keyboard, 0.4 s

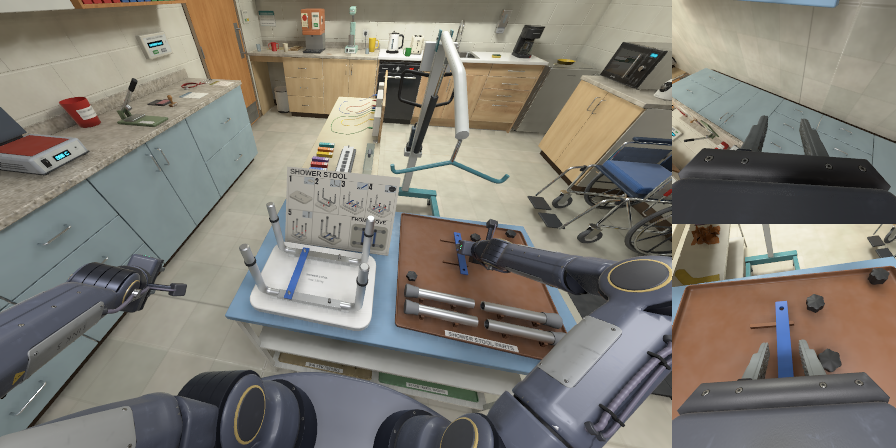R 481 666 533, 16 72 68, 97 0 -23, 42. L -457 508 304, -37 77 52, -23 47 -85, 45. Base. Camera 728, 0 71 70, 100 0 0

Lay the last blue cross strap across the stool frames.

R> d1 f19 w4
